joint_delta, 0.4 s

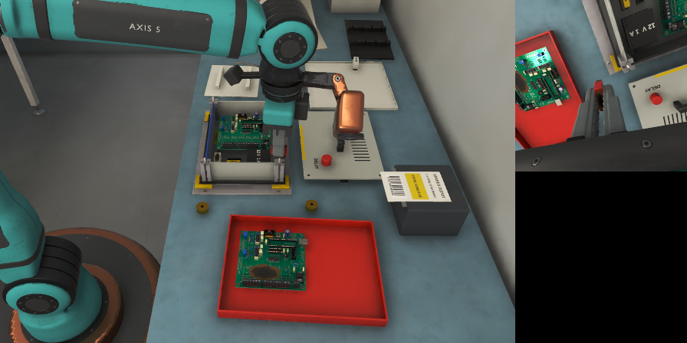R joints -15 -8 110 1 78 16, 553 133 139, 0 1 -100, 3 100 1, 7. Camera 582 -466 671, -8 70 -70, 99 11 0

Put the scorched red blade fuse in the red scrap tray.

R603580448495473464493
